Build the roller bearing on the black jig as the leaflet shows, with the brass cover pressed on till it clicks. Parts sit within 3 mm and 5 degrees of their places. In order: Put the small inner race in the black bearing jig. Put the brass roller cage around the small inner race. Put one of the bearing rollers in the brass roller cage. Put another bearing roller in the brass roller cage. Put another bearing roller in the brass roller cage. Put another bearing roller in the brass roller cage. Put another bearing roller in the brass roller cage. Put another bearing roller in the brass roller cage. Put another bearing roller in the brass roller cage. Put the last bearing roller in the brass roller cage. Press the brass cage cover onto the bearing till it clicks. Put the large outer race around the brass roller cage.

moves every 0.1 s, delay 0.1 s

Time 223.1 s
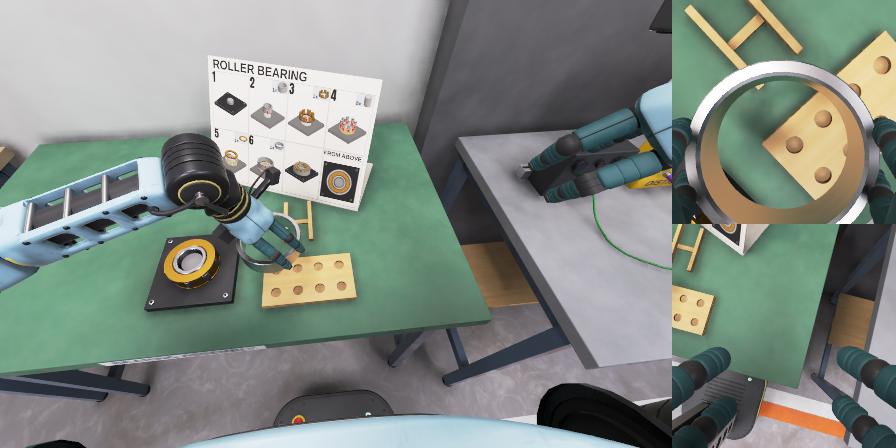C553 R563548306484591539593500536064t519460624i519540623m481540624r481460624e625544253 L464607322516596521581500441112t520563630i519435630m481435630r481563631e389564275

L439503493500486501500i502561498m502561498r502445499
L439504493499486500500i502561498m502561498r502445499
L440504493500487500500i502561498m502561498r502445499
L441504493500488500500i502561498m502561498r502445499
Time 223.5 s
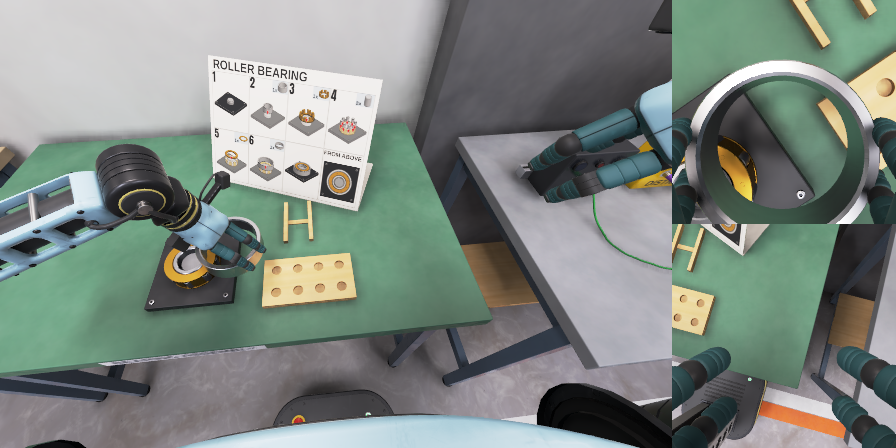C553 R563548306484591539593500536064t519460624i519540623m481540624r481460624e625544253 L443609320512597523589499455112t520563630i519435630m481435630r481563631e377560256

L447503494500489501500i502561498m502561498r502445499
L457502494500491501500i502561498m502561498r502445499
L470501496500493501500i502561498m502561498r502446499
L484499497i502561498m502561498r502446499
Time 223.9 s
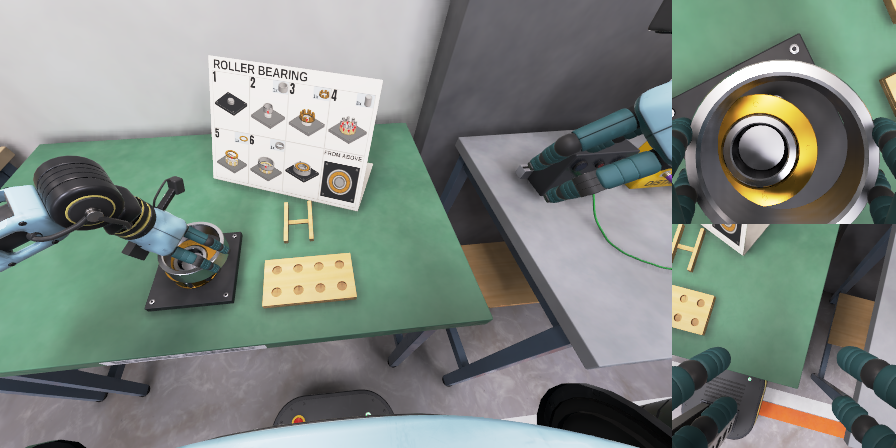C553 R563548306485591539593500536064t519460624i519540623m481540624r481460624e625544254 L428611319510597524594499465112t520563630i519435630m481435630r481563631e374557247

Li502561498m502561498r502446499
Li502561498m502561498r502446499
Li502561498m502561498r502446499
Li502561498m502561498r502446499
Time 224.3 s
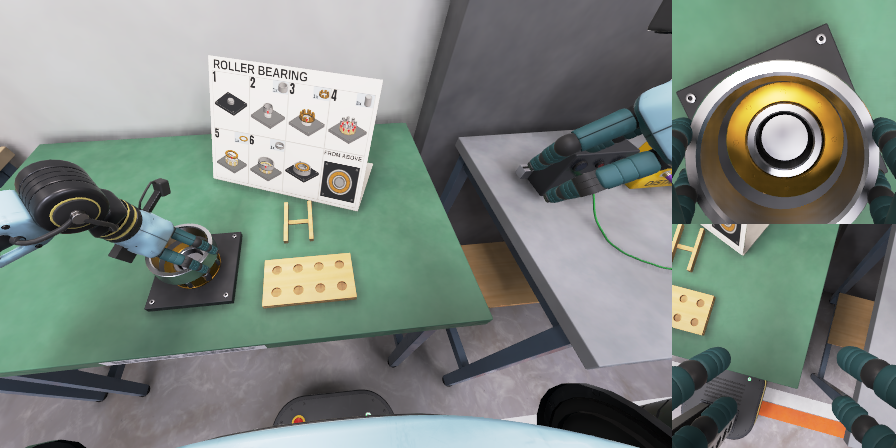C553 R563548306485591539593500536064t519460624i519540623m481540624r481460624e625544254 L423611319508597524595500468112t520563630i519435630m481436630r481563631e373556244

Li502561498m502561498r502446499
Li502561498m502561498r503446499
L501497498i503561498m502561498r503446499
L502497498i503561498m503561498r503446499
Li503561498m503561498r503446499
Li503561498m503561498r503446499
Li503561498m503561498r503446499
Li503561498m503561498r503446499
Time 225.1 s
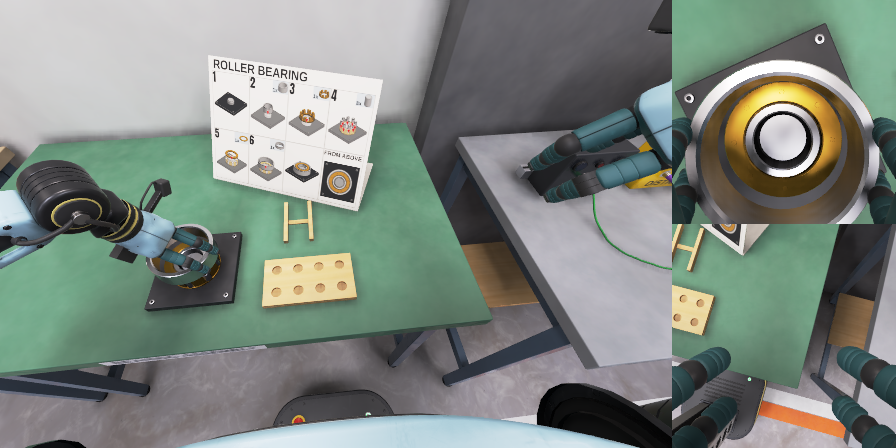C553 R563548306485591539593500536064t519460624i519540623m481540624r481460624e625544254 L424611319508597524595500468112t520563630i519435630m481436630r481563631e373556244

Li503561498m503561498r503446499
Li503561498m503561498r503446499
L501500499501500500500i503561498m503561498r503447499
L501503499502500500500i503561498m503561498r503447499
L501506499i503561498m503561498r503447499
L501507499i503561498m503561498r503447499
L501509499501500500500t497458502i503561498m503561498r503447499
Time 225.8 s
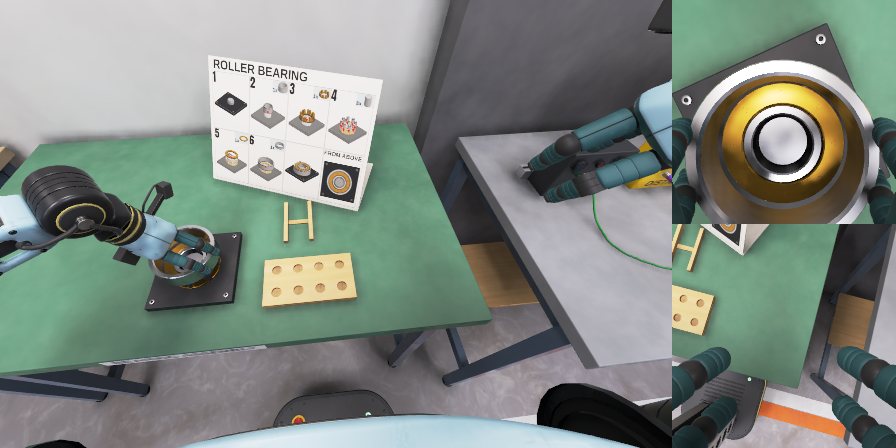C553 R563548306485591539593500536064t519460624i519540623m481540624r481460624e625544254 L424613319509596526595500468112t520563630i519435630m481436630r481563631e373556244

L500512499i503561498m503561498r503447499
L500515498i503561498m503561498r503447499
L500516498i503561498m503561498r503447499
L500514498i503561498m503561498r503447499
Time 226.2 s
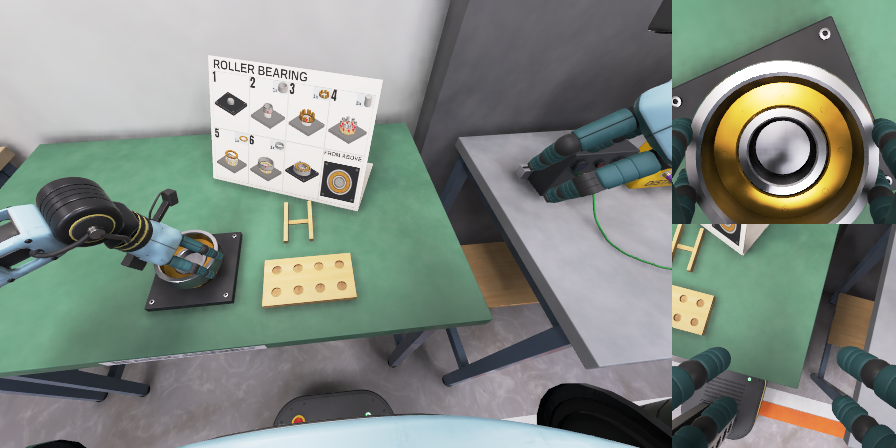C553 R563548306485591539593500536064t519460624i519540623m481540624r481460624e625544254 L424618319508596526595500468112t519563630i519435630m481435630r481563631e373557244

L500510498i503561498m503561498r503447499
Lt498458502i503561498m503561498r503447499
L501500498i503561498m503561498r503447499
Li503561498m503561498r503447500
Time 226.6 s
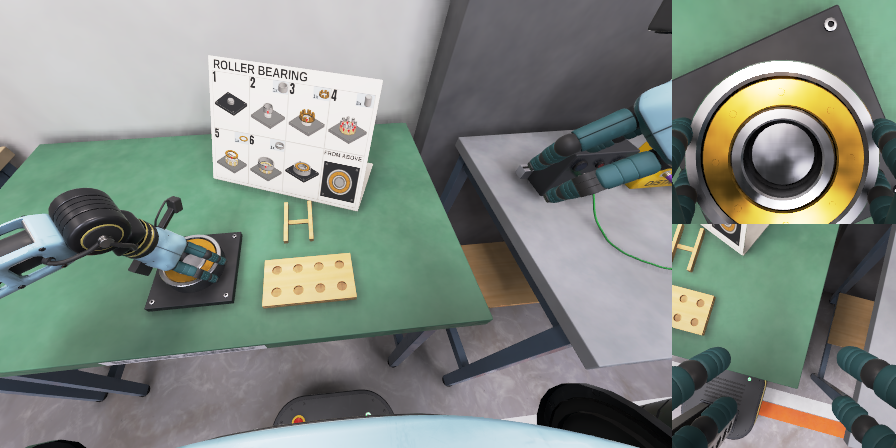C553 R563548306485591539593500536064t519460624i519540623m481540624r481460624e625544254 L424622319509596526595500468112t519563630i519435630m481435630r481563631e373559244

Li503561498m503561498r503447500
Li503561498m503561498r503448500
Li503561498m503561498r503448500
L501500499t499479504i502531505m502531505r502473504
Lt500499500i500499500m500499500r500499500
L501499499t500502500i500498500m500498500r500502500
Lt500504500i500497499m500497500r500504500
L500495499t500510497i500492496m500493497r500510497
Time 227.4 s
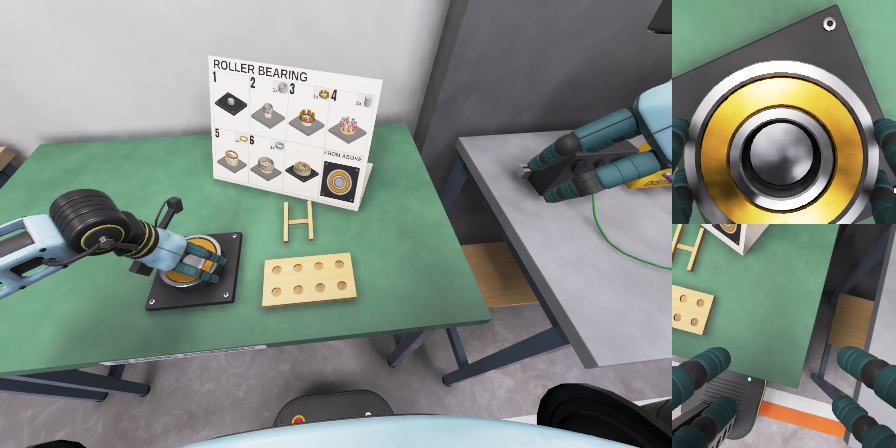C553 R563548306485591539593500536064t519460624i519540623m481540624r481460624e625544254 L424622319509596526595500468112t519565630i519431630m481431629r481565630e373559244

L500489499t499512494i500488492m500490494r500513493
L497477499501498500500t499508495i500492495m500492495r500509495
L493462498502495499500i500498499m500497498
L482453496504491499500r500501500
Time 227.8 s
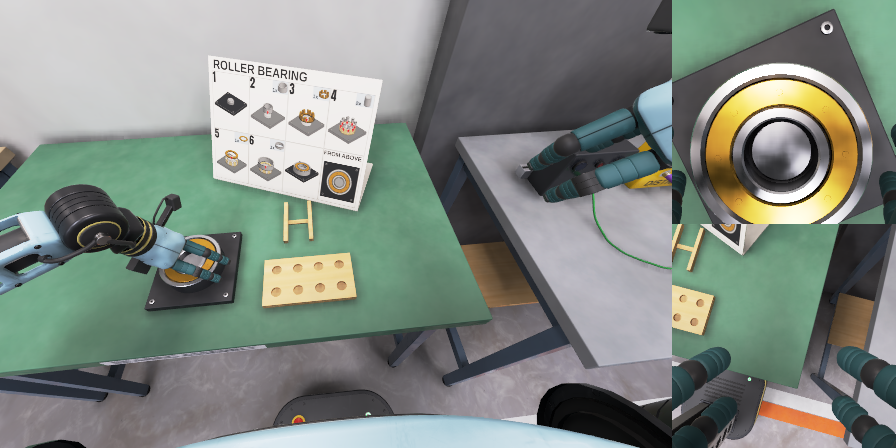C553 R563548306485591539593500536064t519460624i519540623m481540624r481460624e625544254 L424619319509596527595500468112t519576625i519422624m481423625r481576625e373558244

L470450493505488499500m500501501
L458453490505487499500r500499500
L451457489505486499500r500499500
L454464490505488499500t500500501
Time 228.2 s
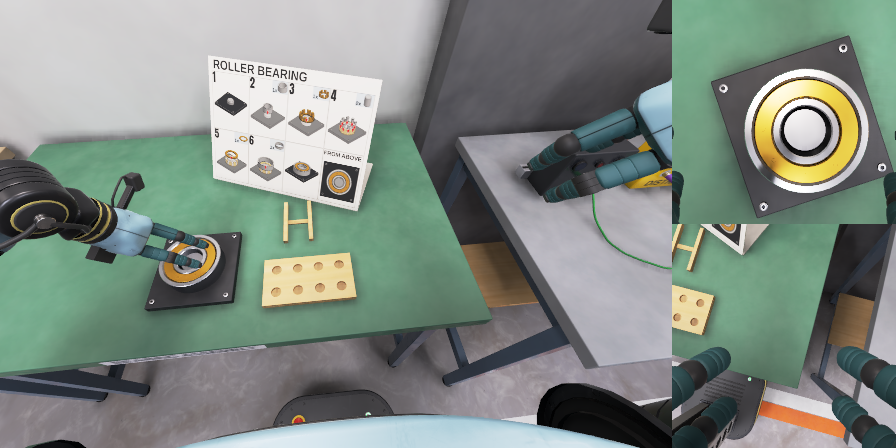C553 R563548306485591539593500536064t519460624i519540623m481540624r481460624e625544254 L414603317506594533598501481112t518576625i519424625m481423625r481576625e371549232

L463473492504490499500
L476482495
L487491497
L495496498500499500500
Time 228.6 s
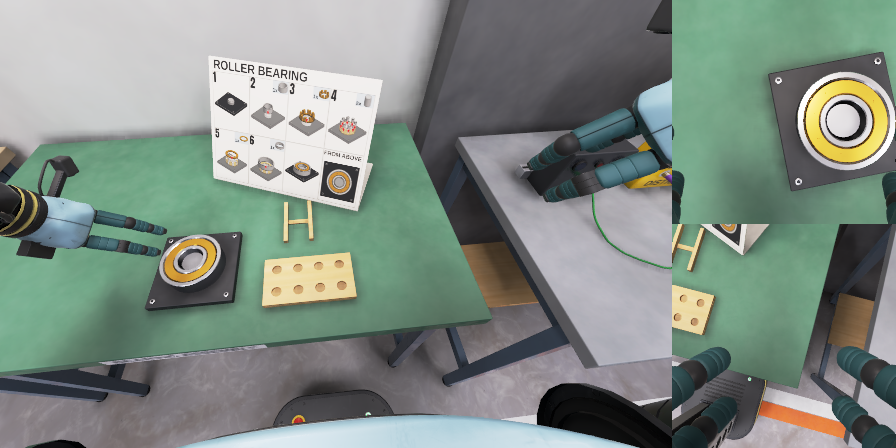C553 R563548306485591539593500536064t519460624i519540623m481540624r481460624e625544254 L403595315504593537600500491112t518577625i519424625m481424625r481576625e372545224

L499499498500499500500
hold
hold
hold
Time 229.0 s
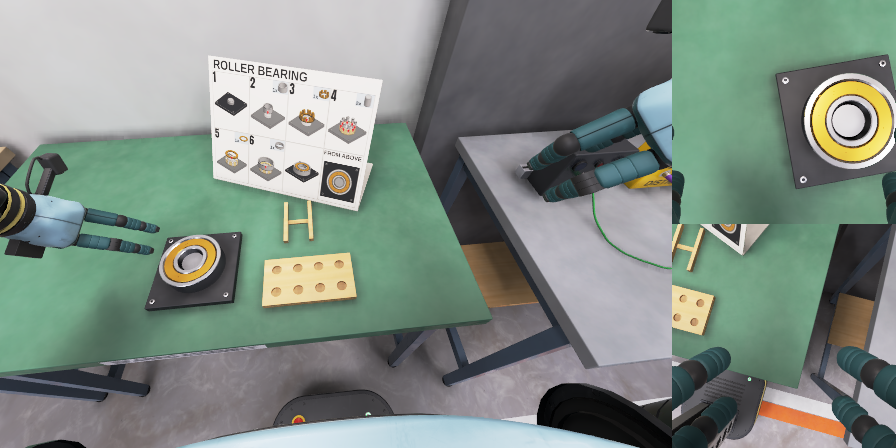C553 R563548306485591539593500536064t519460624i519540623m481540624r481460624e625544254 L402594315503593537600500492112t518577625i519424625m481424625r481576625e372545223

hold
hold
hold
hold
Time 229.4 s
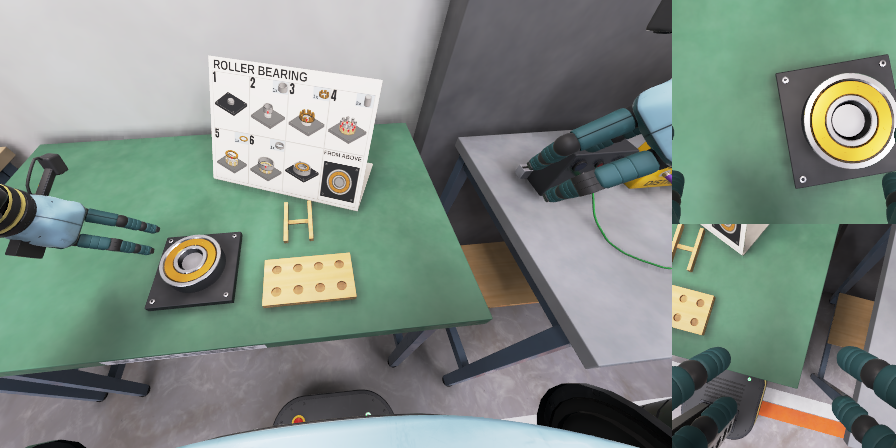C553 R563548306485591539593500536064t519460624i519540623m481540624r481460624e625544254 L402594315503593537600500492112t518577625i519424625m481424625r481576625e372545223

L500499499
hold
hold
hold
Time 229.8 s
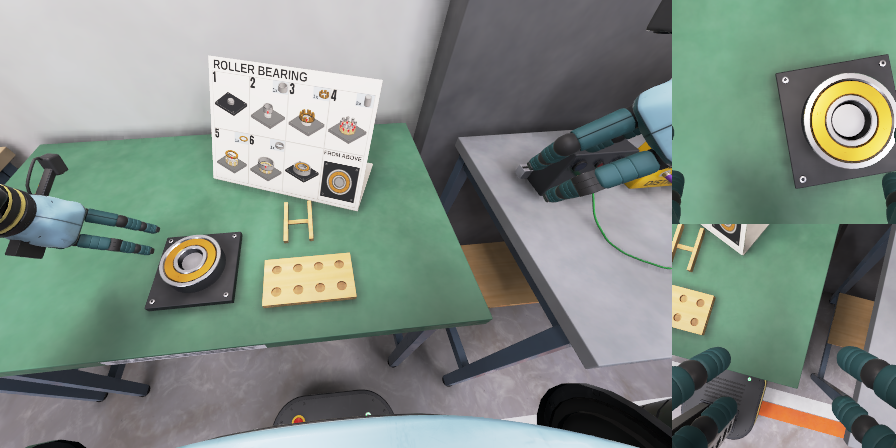C553 R563548306485591539593500536064t519460624i519540623m481540624r481460624e625544254 L402594315503593537600500492112t518577625i519424625m481424625r481576625e372545223

done
